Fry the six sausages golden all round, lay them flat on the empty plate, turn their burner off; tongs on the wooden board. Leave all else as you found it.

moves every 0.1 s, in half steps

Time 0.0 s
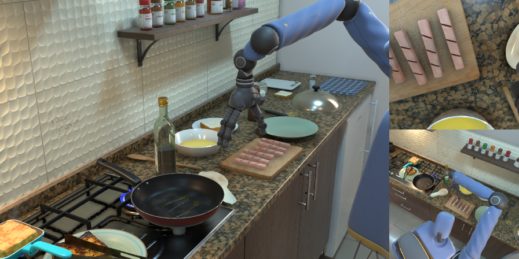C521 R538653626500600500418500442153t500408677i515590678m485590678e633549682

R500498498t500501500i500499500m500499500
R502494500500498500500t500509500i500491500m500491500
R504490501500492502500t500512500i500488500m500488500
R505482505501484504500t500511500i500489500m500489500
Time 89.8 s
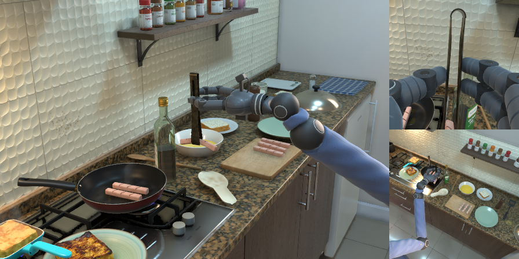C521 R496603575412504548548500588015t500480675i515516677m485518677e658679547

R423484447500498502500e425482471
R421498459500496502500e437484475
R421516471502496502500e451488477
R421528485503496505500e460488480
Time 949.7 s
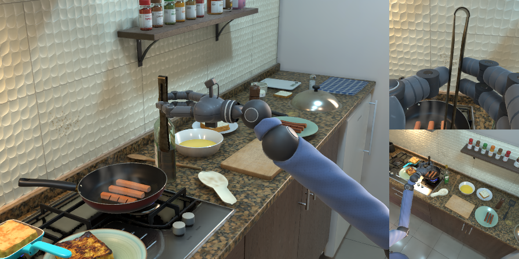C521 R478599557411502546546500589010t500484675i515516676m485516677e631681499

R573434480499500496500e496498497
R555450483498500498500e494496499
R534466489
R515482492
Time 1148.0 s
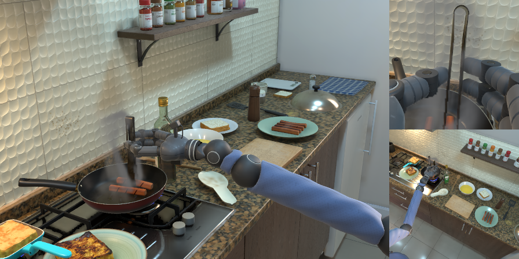C521 R450633568407502538538500593015t500483675i515519677m485520677e628678507

R501444496e482486514
R503450496
R503464496
R500482498
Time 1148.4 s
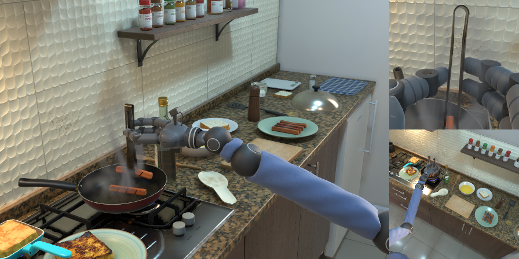C521 R451624568407502538538500593015t500483676i515519677m485520677e625676508

hold
hold
R503496496
hold
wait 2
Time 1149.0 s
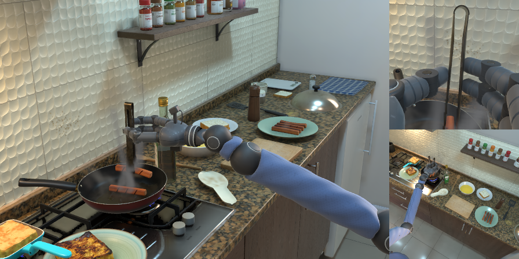C521 R451623568407502538538500593015t500483676i515519677m485520677e625676508

R513488496
R529476496
R553458497498502498500
R573442498
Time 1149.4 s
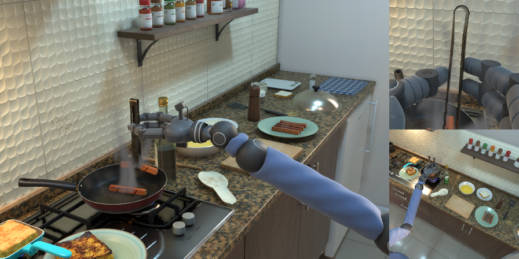C521 R456619568408503538538500592015t500483676i515519677m485520677e628677508

R583432495500502498500e527514508
R587434496500504498500e527514510
R587434500498504498500e523512507
R586438504e521510509
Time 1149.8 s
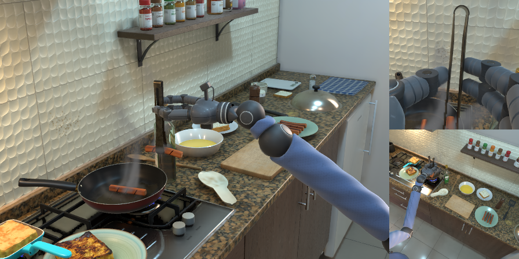C521 R475606568408504540540500592015t500483676i515519677m485520677e634681508

R585448514500502498500e524510513
R583462526500502498500e530512518
R582476538500504498500e535514521
R580490549e541516522
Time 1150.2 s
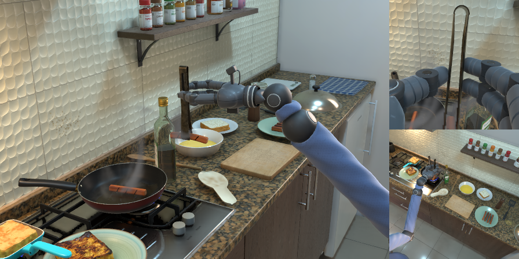C521 R491598572409506541541500591015t500483676i515519677m485520677e641684512

R578502561500502500500e547516525
R579510572e550516529
R577514573500502500500e552516531
R575516573500504500500e554512534
